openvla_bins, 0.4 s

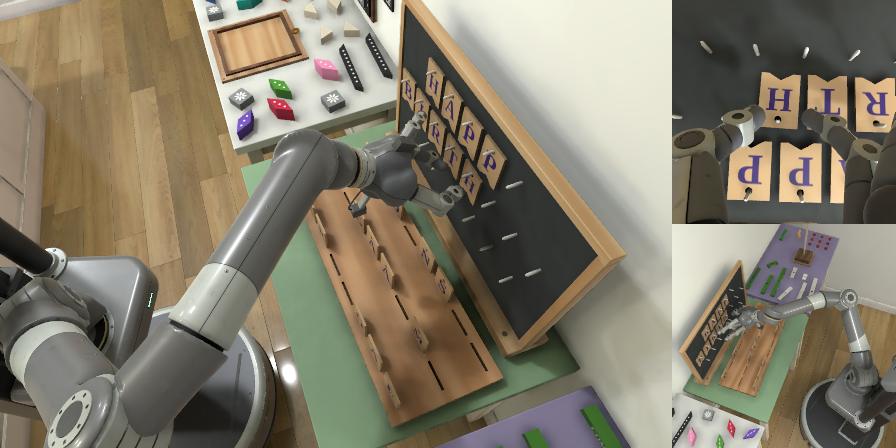R 190 -79 750, 84 2 54, -32 -79 52, 38, tips 0 -32 176, 30 120 161, 0 30 178, -30 125 157. Base. Camera 851, -8 -53 -85

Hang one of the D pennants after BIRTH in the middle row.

86 106 173 123 114 134 65 128 128 128 128 127 129 128 128 128 128 128 128 128 128 128
